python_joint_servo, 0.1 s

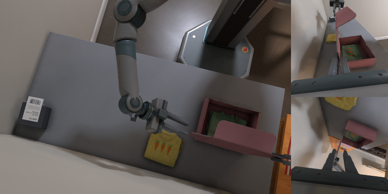R joints 60 47 -64 72 130 -65 85, 701 -212 251, 8 88 -47, -97 -3 -23, 30. L joints 76 41 -102 62 -23 59 -100, 712 181 202, 1 -86 -51, -100 -1 0, 8. Torso joints 839. Base. Camera 797 -349 1245, -18 -5 -98, -27 96 0
right.servo_j([1.041, 0.813, -1.110, 1.256, 2.265, -1.134, 1.479])
right.gripper.move(0.030)
left.servo_j([1.334, 0.709, -1.773, 1.090, -0.398, 1.027, -1.750])
left.gripper.move(0.008)
torso.move(0.839)
base.move(0.000, 0.000, 0.000)

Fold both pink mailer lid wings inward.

right.servo_j([1.112, 0.721, -1.162, 1.083, 2.277, -1.270, 1.604])
right.gripper.move(0.027)
left.gripper.move(0.009)
